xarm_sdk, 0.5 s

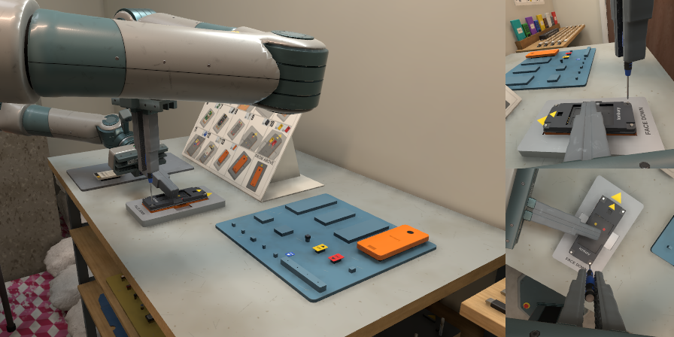R 440 -216 118, 0 0 -100, -7 -100 0, 12. L 505 -216 40, -27 -90 -33, -96 29 0, 0. Base. Camera -183 -811 402, 82 47 -33, 50 -87 0
right.set_servo_cartesian([440.2, -216.4, 117.6, 180.0, -0.1, -3.9])
right.set_gripper_position(80)
left.set_servo_cartesian([504.7, -216.1, 39.6, -179.5, -70.5, -107.2])
left.set_gripper_position(0)
base.move(0.0, 0.0, 0.0)

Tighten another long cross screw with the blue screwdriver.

right.set_servo_cartesian([440.8, -218.0, 114.6, 179.7, -0.1, 56.0])
right.set_gripper_position(1)
left.set_servo_cartesian([504.8, -216.0, 39.4, -179.5, -70.4, -107.2])
